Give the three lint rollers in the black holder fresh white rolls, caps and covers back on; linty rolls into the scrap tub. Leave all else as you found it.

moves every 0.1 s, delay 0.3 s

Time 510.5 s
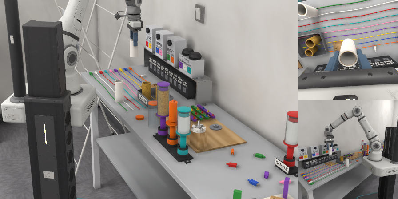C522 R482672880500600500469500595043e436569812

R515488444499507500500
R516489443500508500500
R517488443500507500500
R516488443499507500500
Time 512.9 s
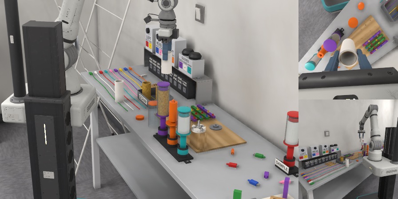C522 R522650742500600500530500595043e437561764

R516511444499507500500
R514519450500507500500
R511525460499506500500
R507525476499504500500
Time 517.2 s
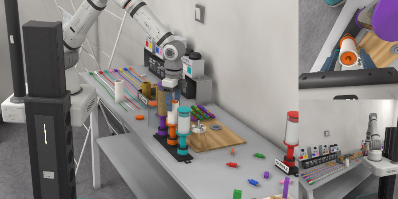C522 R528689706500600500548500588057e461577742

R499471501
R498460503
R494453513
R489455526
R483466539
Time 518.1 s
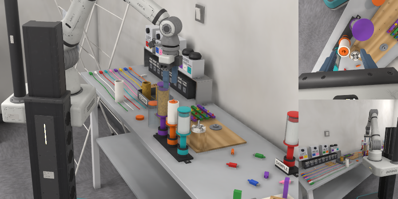C522 R523667715501600500548500587060e448567751

R475509553501500501500
R476513552
R477517551
R478522549
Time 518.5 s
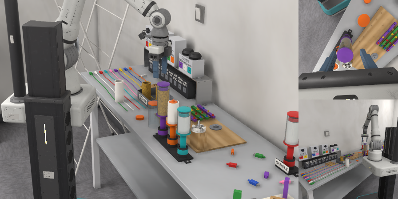C522 R513665736501600499548500587060e436561762

R478527547
R480534542
R482539538500500500500
R485545532
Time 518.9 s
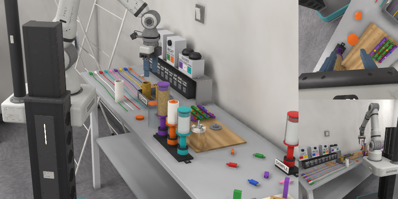C522 R504671756500600500548500587060e429559768

R487550527
R490553520
R493554515
R495552510
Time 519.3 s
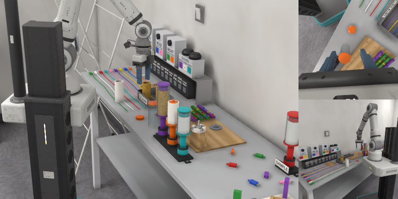C522 R496687772500600499548500588060e434560772

R497548505
R498536502
R499523501
R500510501
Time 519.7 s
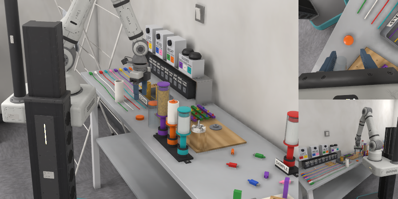C522 R493708778500600500548500588060e452567775

hold
hold
hold
R500505499
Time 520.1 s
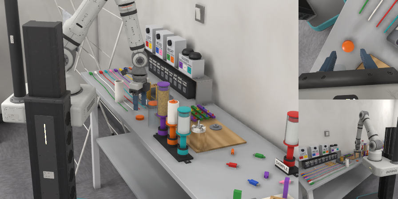C522 R493719779500600500548500588060e463573776

R500512499
R500522499
R500528500
R500526500
R500518500500500500467
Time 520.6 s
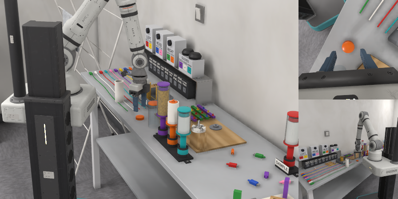C522 R493721779500600500548500588060e465574776

R500509500
R500504500
hold
hold
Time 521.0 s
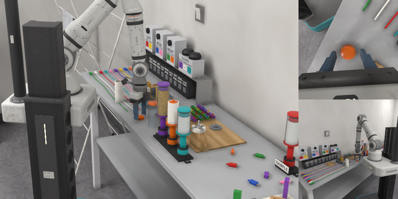C522 R493731779500600500548500588060e474582776

hold
hold
hold
hold
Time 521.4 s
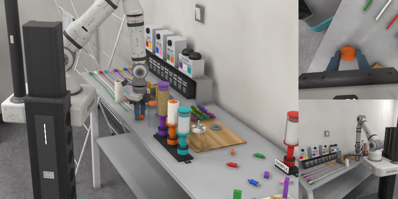C522 R493732779500600500548500588039e475582776

R500495500
R500488500
R500478500
R500471500
R499474500
R499482500
R500491500
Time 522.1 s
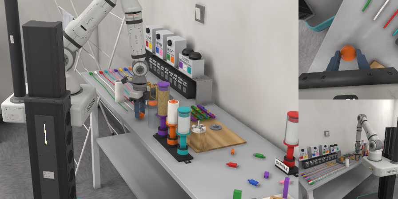C522 R493728779500600500548500588039e471579776

hold
hold
hold
R500494500
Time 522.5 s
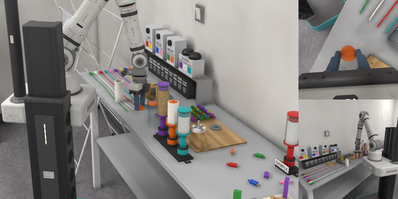C522 R493720779500600500548500588039e463573776

R500486500
R501472499
R502461498
R503451496
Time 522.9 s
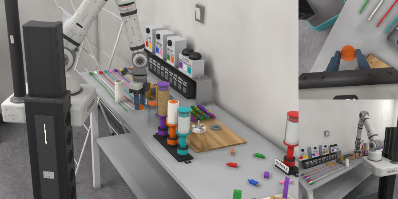C522 R493718779500600500548500588039e463573776

R504447493
R507445488
R509446484
R511449479
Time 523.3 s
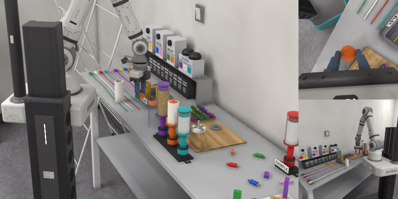C522 R493702778500600500548500588039e448565774

R514453474
R518458467
R521464462
R523472457
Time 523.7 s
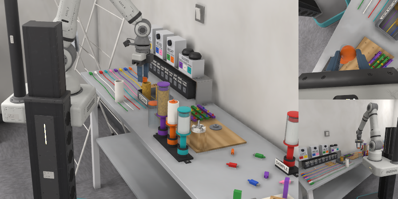C522 R497681771500600500548500588039e431559772

R525480453
R526487451
R526493450
R526497450
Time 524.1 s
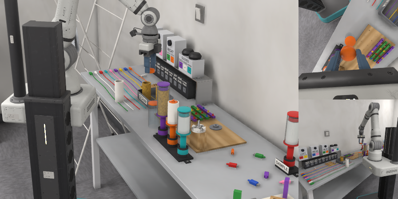C522 R505667755500600500548500588039e428558769

R527500449
R527503449
R527505449
R526508450
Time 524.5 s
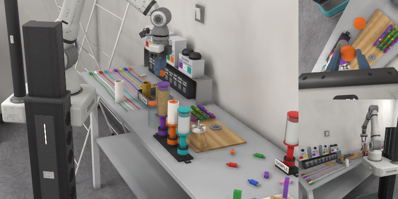C522 R516664735500600500548500588039e437561762

R525512452
R522518458
R518523465
R511522479
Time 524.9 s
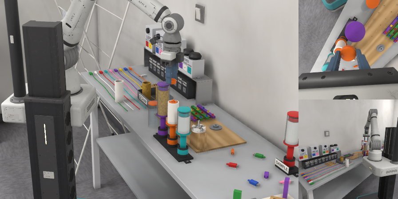C522 R526666717500600500548500587039e450568752

R505517491
R501508498
R500503500
hold
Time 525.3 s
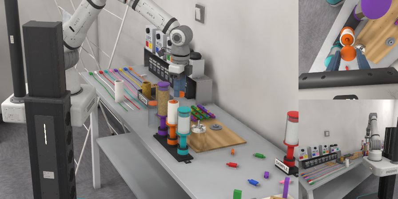C522 R533675703500600500548500588039e459576743

hold
hold
R496500503
R492501505
R488501507
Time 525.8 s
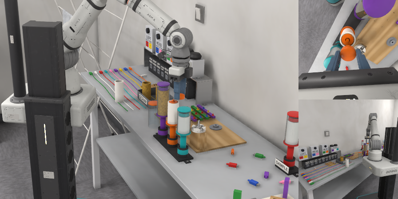C522 R533676702500600500548500588039e460576742

R487502508
R489503506
R493505504
R497506502
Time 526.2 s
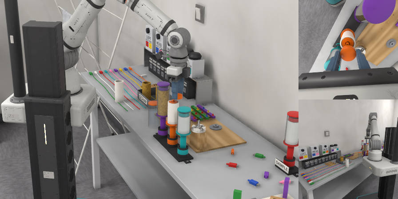C522 R531677704500600500548500588039e459575743

R500506501
R500506501
R500505500
hold
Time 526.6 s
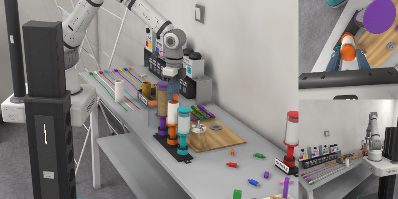C522 R528678706500600500548500588039e457574744

hold
hold
R500502500
R500504500
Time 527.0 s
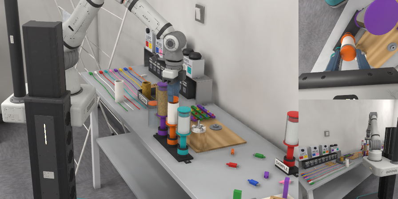C522 R528680706500600500548500588039e458574744

R500506500
R500506500
R500509501
R500510501
R500510501
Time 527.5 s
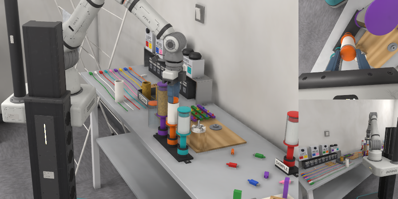C522 R528681706500600500548500588039e458574743

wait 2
R500507501
R500504501
R500501501
R500498501
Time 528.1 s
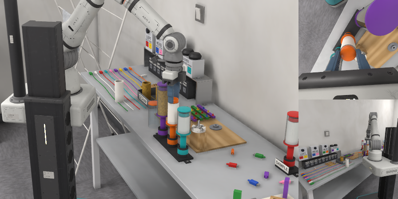C522 R528681706500600499548500588039e458575743

R500497501
hold
hold
R500497501501500500514
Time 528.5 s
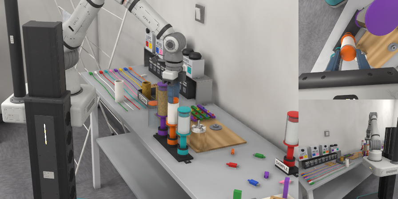C522 R528681706500600499548501587039e458574744

hold
hold
hold
hold
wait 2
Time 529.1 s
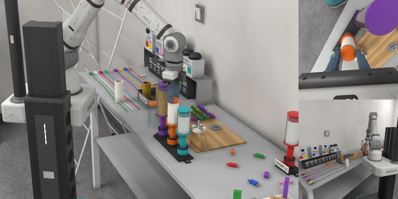C522 R528681706500600500548500587039e458574743

R500500500500500500500
R500501499
hold
hold
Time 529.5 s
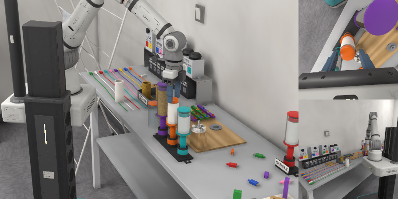C522 R528681706500600500548500588053e458574744

hold
R500493500
R500485501500500500520
R498470505
R496461512
R491460527
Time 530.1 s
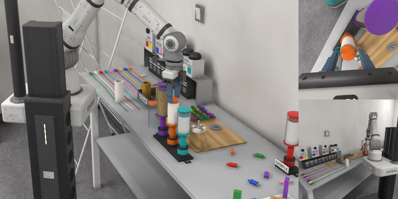C522 R528680706500600500548500587053e458574744

R486468541
R482481552
R481492556
R480502557
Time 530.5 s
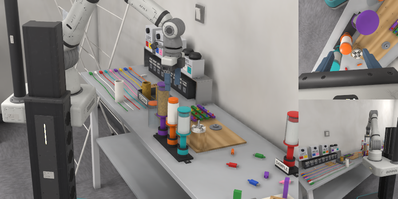C522 R526667711500600500549500587073e451569749

R481509556
R481519553
R483529549
R486539540
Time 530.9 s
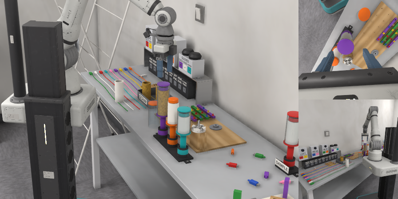C522 R518662732500600499548500587073e440562760

R489547531
R493551520
R496549512
R498537506
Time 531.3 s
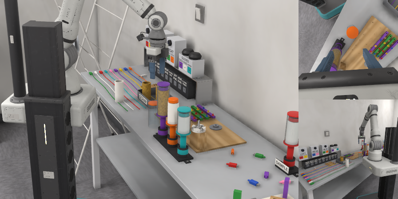C522 R511673752500600499548500588073e437561766

R498523502500500500500
R500510500
hold
hold
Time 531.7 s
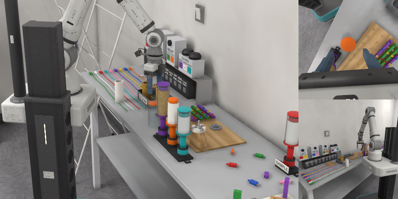C522 R509692757500600500548500588073e447565766

hold
R500504500
R500510500
R499519500
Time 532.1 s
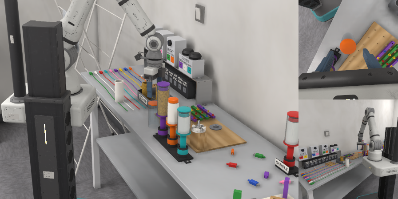C522 R509694758500600500548500587073e449565765

R499526500
R499529500
R500528500
R500521500
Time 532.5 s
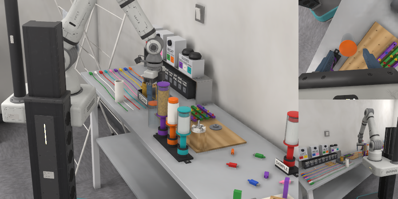C522 R509700758500600500548500588073e452567765

R500514500500500500478
R500507500
R500504500
hold
